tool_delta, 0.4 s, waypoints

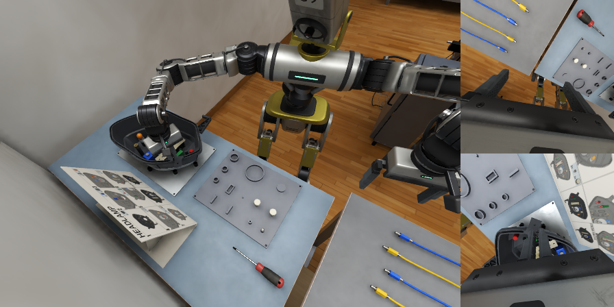R -252 629 430, 0 100 0, -79 0 -61, 8. L 339 470 206, 0 100 0, -95 0 32, 110. Base. Camera 836, -5 82 57, 100 7 0

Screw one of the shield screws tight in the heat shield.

R400534535500500522493 L500500500
